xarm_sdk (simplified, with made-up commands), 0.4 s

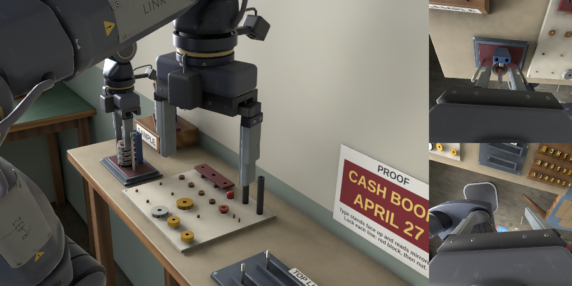R 232 -306 300, 0 0 -100, 0 -100 0, 110. L 556 209 76, -1 -1 -100, -33 -95 1, 42. Camera -198 -657 567, 72 56 -41, 62 -79 0
right.set_servo_cartesian([231.5, -305.7, 299.8, -180.0, 0.1, -0.1])
right.set_gripper_position(850)
left.set_servo_cartesian([555.7, 209.5, 76.4, 179.6, 0.2, -19.1])
left.set_gripper_position(323)

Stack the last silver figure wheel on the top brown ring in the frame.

right.set_servo_cartesian([231.6, -305.7, 299.8, -180.0, 0.1, -0.1])
left.set_servo_cartesian([548.3, 212.7, 77.7, 179.5, 0.1, -19.1])
left.set_gripper_position(344)
